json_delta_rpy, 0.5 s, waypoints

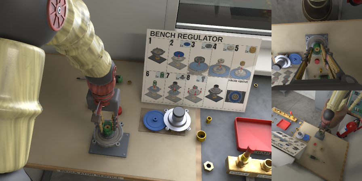R 444 -56 134, 0 0 -100, 6 100 0, 32. Camera -37 -179 950, 61 4 -79, 7 -100 1

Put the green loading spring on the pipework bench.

{"arm": {"position": {"x": 0.5, "y": 4.5, "z": 49.4}, "grip": 0.22}}
